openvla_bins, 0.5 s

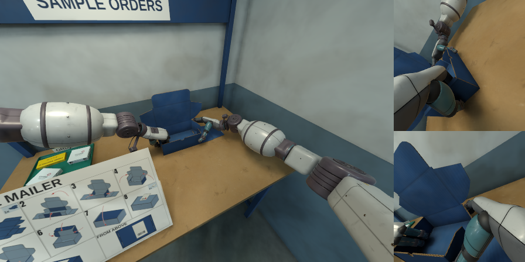R -18 4 814, -82 57 4, -39 -60 70, 119, tips 20 -27 144, 30 142 145, 6 140 149. L -208 77 750, -15 52 84, -91 27 -32, 4, tips 22 -48 152, 30 -71 152, 6 -72 153. Base. Head 3 40. Camera 567, 0 -77 -64

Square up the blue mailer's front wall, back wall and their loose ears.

136 142 111 126 148 146 255 128 130 129 128 125 129 127 126 128 127 129 127 129 148 145 0 128 128 128 128 128 128 128 128 128 128 128 128 128 128
